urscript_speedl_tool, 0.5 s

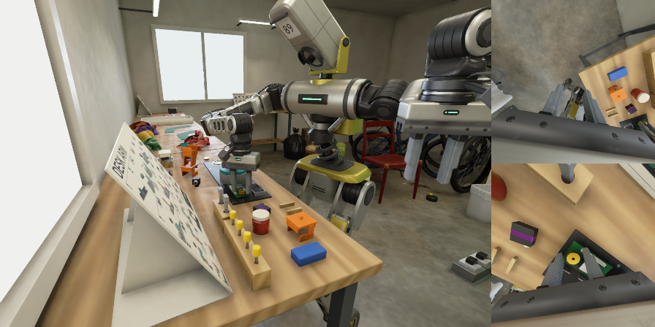R -16 310 664, 0 100 -1, -95 0 33, 36. L 309 143 360, 0 100 0, -95 0 31, 38. Base. Camera 352, 0 32 95, 100 1 0

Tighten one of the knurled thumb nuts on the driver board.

speedl(in_tool([-0.005, -0.009, 0.000, 0.01, -0.01, -1.96]), a=5) # right
rq_move(189) # right
speedl(in_tool([0.000, 0.000, 0.000, 0.00, 0.00, 0.00]), a=5) # left
rq_move(167) # left
set_base([0.000, 0.000, 0.000])
